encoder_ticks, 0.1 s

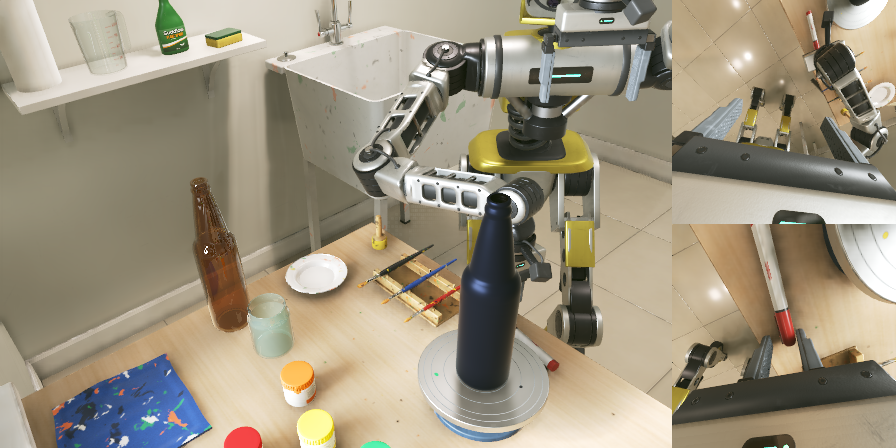R joints 66 28 -68 89 -118 98 19, 502 -129 769, 11 -4 -99, 57 -82 9, 34. L joints 140 1 -109 64 141 -99 59, 403 -26 1116, 0 0 -100, 0 -100 0, 110. Torso joints 285. Camera 1217 -258 1430, -82 -16 -55, -14 99 -8
2799,2364,1278,3061,707,3160,2265,34,3640,2060,813,2778,3658,919,2719,110,285

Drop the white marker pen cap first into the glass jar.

2800,2364,1279,3061,706,3160,2265,34,3640,2060,813,2778,3658,919,2719,110,285
